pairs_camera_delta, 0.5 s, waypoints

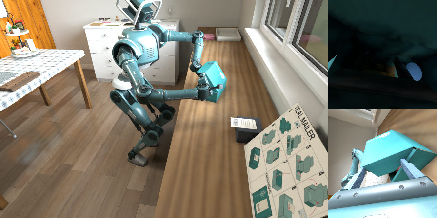R 261 -160 1237, 29 -37 88, 42 88 23, 100. L 362 -146 1387, 72 69 0, -49 50 -71, 71. Base. Camera 694, -4 -83 -56

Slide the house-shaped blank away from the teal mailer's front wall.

R: position x=+1 y=+4 z=+2 rotation rx=-0.3 ry=+0.1 rz=+0.4 grip=-1 | L: position x=-9 y=+4 z=+9 rotation rx=+2.4 ry=-2.6 rz=+3.6 grip=+20 | base forward=+0 left=+0 turn_left=+0.0
